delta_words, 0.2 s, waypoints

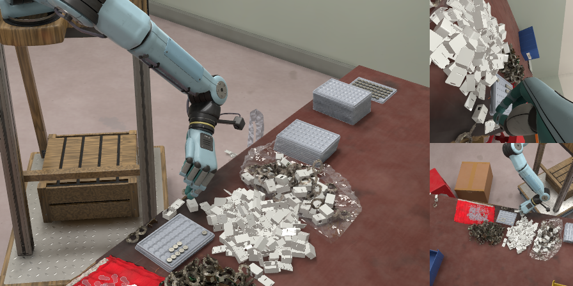R -45 853 1060, -44 86 -26, 35 -10 -93, 0, tips 15 46 123, 16 58 125, 6 44 66, -10 42 59, -21 41 53. Camera 901, 1 56 83, 100 -1 0

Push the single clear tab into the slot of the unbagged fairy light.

R down 2 near 1 tipaway 0 open 1t500502499i500497499m500500500r500500500l500500501
